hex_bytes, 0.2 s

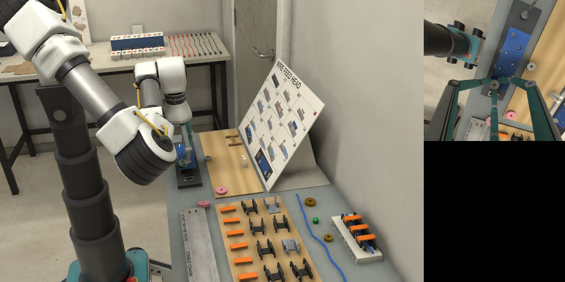R -127 656 1059, 0 100 1, 100 0 -3, 18, tips 0 -15 199, 13 7 199, -14 8 199. Camera 715, -3 49 87, 100 5 0

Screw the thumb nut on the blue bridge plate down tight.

8058038017F67FBCA8FB5800800800800800800800800800
